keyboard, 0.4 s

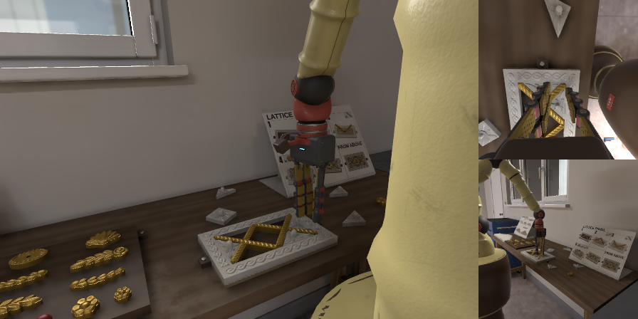R 152 284 544, 1 100 -2, 49 -2 -87, 28. Base. Camera 1160, -1 27 96, 100 5 0

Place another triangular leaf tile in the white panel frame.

> d77 w38 i1 q11 j1
